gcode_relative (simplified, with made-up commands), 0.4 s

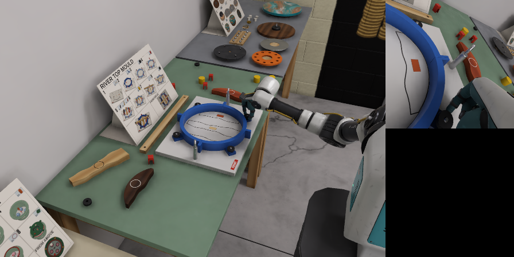R 479 -624 49, -1 0 -100, 71 -70 -1, 17, tips 17 24 124, 15 68 126, 7 45 69, -10 41 63, -21 40 56. Base. Camera 203 648 970, 31 -72 -61, -92 -39 -1

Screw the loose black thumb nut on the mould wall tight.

G91 G1 X0.0 Y0.0 Z0.0 A0.0 B0.0 C0.0 S9.2
M100 (thumb) -20.9 8.5 -0.3
M100 (index) 17.8 -8.9 0.2
